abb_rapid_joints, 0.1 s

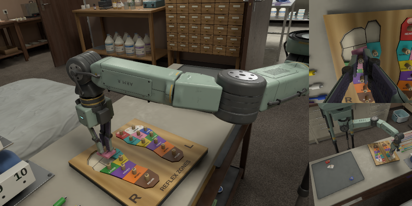R joints -72 98 86 69 84 96 18, 727 375 75, 0 0 -100, -28 -96 0, 10. Torso joints 569. Base. Camera 313 778 503, 43 -77 -47, -89 -46 -7
MoveAbsJ [-71.7,97.7,86.2,69.0,84.0,96.4,18.1], vmax, fine, tool0;
g_MoveTo 9.7;
Set_torso [569.3];
Set_base [0.0,0.0,0.0];

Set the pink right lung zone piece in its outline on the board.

MoveAbsJ [-71.6,97.6,86.2,68.9,84.0,96.3,18.2], vmax, fine, tool0;
g_MoveTo 0.0;
Set_base [-0.1,-0.1,0.0];
